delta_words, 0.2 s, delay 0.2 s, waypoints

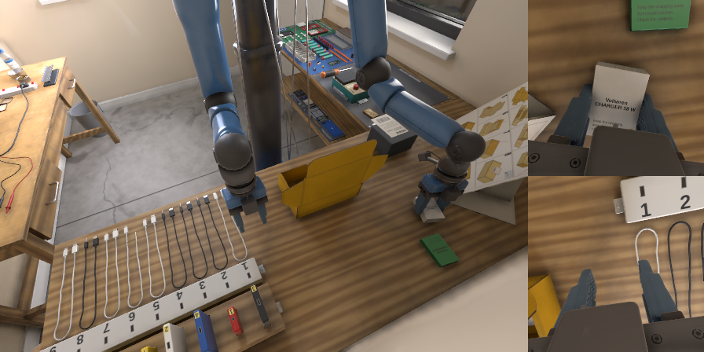R -68 563 296, 8 98 -19, -92 0 -38, 51. L 456 660 375, 1 99 -17, -100 0 -6, 51. Base. Camera 688, -5 78 62, 100 6 0

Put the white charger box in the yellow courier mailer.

R right 0 tipaway 0 L left 15 up 66 away 39 tipaway 0 close 2 B500500500
